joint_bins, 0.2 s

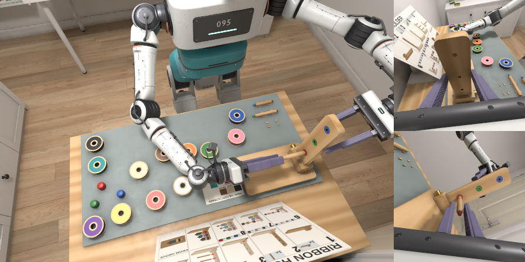R joints 52 17 -48 58 -45 62 -145, 578 59 112, 2 100 0, 56 -2 83, 23. L joints 87 43 -72 59 -48 86 -72, 578 177 196, 0 -82 -57, -100 0 0, 60. Torso joints 288. Base. Camera 779 -252 799, -47 12 -88, 25 97 -1

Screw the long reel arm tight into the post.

128 125 131 122 129 134 115 20 128 128 128 128 128 128 128 99 128 128 128 128
